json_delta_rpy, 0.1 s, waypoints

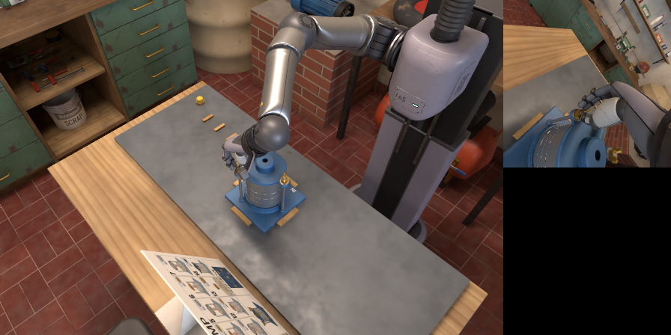R 586 -166 1037, 0 -1 -100, 8 -100 1, 4, tips 5 34 102, 19 48 104, 7 52 105, -8 36 48. Base. Camera 937 292 1755, -41 -47 -78, -73 68 -3

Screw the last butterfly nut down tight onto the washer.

{"arm": {"position": {"x": -0.7, "y": 0.4, "z": -2.8}, "rotation": {"roll": 0.0, "pitch": 0.2, "yaw": 0.1}, "grip": 0.18, "thumb": {"thumb_x": 8.0, "thumb_y": -8.5, "thumb_z": 2.0}, "index": {"index_x": 0.0, "index_y": 5.6, "index_z": 1.0}, "middle": {"middle_x": -1.0, "middle_y": 1.5, "middle_z": 0.0}, "ring": {"ring_x": 0.0, "ring_y": -2.0, "ring_z": 6.1}}, "base": {"forward": -0.1, "left": -0.2, "turn_left": 0.0}}
